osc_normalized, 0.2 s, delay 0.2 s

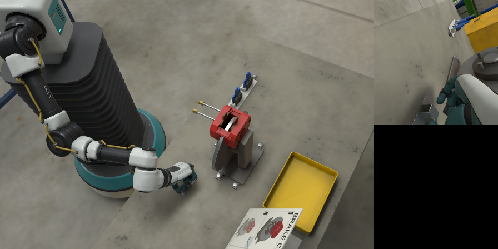R 532 -453 782, 35 -18 -92, 49 87 2, 17, tips 17 24 106, 17 69 108, 7 44 74, -10 41 66, -21 39 60. Base. Camera 713 -902 1950, -15 51 -85, 99 9 -13

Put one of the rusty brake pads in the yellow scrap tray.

[0.039, 0.071, 0.259, -0.001, 0.013, 0.009, 0.62, 0.000, 0.000, 0.000, 0.000, 0.000, 0.000, 0.000, 0.000, 0.000, 0.000, 0.000, 0.000, 0.000, 0.000, 0.000, 0.000, 0.000, 0.000]
